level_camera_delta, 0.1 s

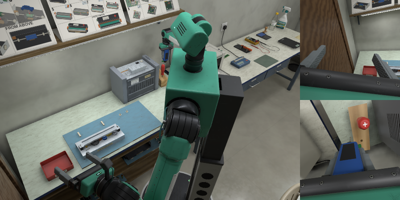R 154 1038 1742, 0 100 1, -91 1 -41, 42. L -227 654 431, -80 7 59, 57 38 73, 110. Base. Camera 1278, 1 66 75, 100 -2 0

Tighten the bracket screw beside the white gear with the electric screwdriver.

R531498474500500500490 L500500500500500500500 B500500500
